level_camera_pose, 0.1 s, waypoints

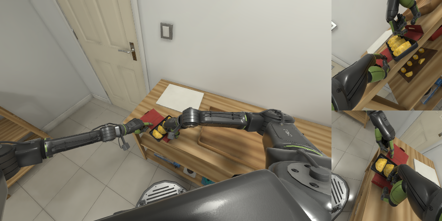R 31 565 296, 9 99 -12, -73 15 67, 9, tips 17 30 106, 18 64 108, 7 43 74, -10 40 66, -21 39 60. L -138 606 344, 23 95 22, -68 31 -66, 0, tips 32 -78 94, 29 -110 121, 5 -40 64, -10 -38 59, -22 -38 54. Base. Head -14 50. Camera 594, 0 77 64, 100 0 0
R508641324509599488427515567009t500500500i500500500m500500500r500500500l500500500 L466651336523595522432531434000t500500500i500500500m500500500r500500500l500500500 B500500500 E500500

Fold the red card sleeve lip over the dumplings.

R507642325511599487427516567008t500500501 L465654335519596519431527433000i498517505r500501500l500500501 E501500
